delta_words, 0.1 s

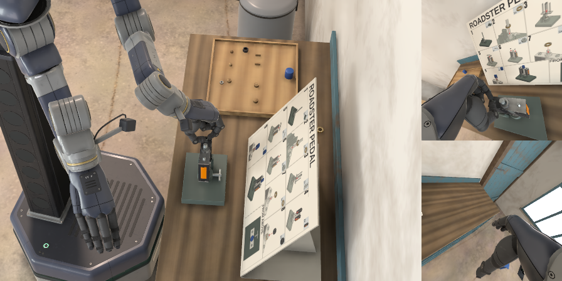R -197 1212 738, 0 100 0, 35 0 -94, 96, tips 15 -12 123, 21 106 124, 4 106 125, -13 107 122, -28 104 102. L 5 1389 1081, 6 99 -11, -88 0 -47, 0, tips 18 -36 107, 18 -56 109, 6 -45 63, -10 -42 56, -22 -42 51. Base. Camera 1524, 1 79 61, 100 -1 0

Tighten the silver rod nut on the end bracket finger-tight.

R right 0 L right 1 down 1 cw 6t503478485i505521484m500500500r500500500l500500500 B500500500
